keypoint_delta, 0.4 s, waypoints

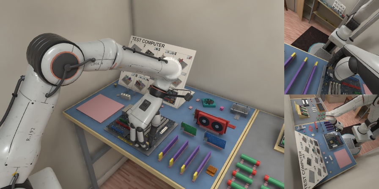R -4 618 580, 1 100 -1, -76 0 -65, 6, tips 20 52 177, 34 79 178, 9 80 178, -14 59 81, -31 59 73. Base. Camera 667, -2 56 83, 100 4 0

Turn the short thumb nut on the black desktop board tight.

R502501497498499489499500516t504518494i498491497m499491496r500503499l501500500 B501500500
